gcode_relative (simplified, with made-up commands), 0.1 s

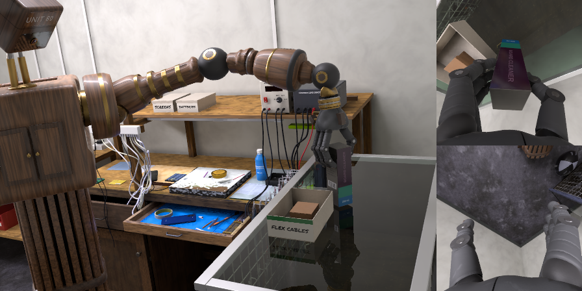R 434 -370 279, 0 0 -100, 0 100 0, 126, tips 0 -75 145, 23 74 147, 0 74 147, -23 74 147. L 464 812 134, 17 1 -98, -7 100 0, 44, tips 0 31 145, 23 -30 146, 0 -30 147, -23 -30 147. Camera 1557 166 561, -93 26 -27, 30 95 -11

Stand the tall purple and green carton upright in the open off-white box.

T2 G91 G1 X-0.1 Y-0.9 Z14.1 A0.0 B0.0 C2.4 S29.0
